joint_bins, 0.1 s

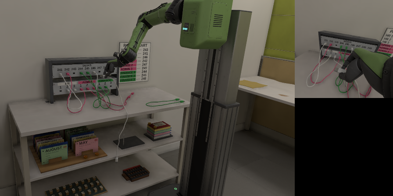R joints -53 80 119 -77 166, 305 -534 995, 44 -18 -88, -9 -98 16, 4, tips 17 33 124, 17 58 125, 7 45 63, -10 43 56. Torso joints 857. Base. Camera 942 915 1352, -53 -79 -30, -84 54 7

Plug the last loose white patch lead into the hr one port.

128 128 128 128 128 0 128 128 128 128 128 128 128 128 128 128 128 128 128 128 128 128
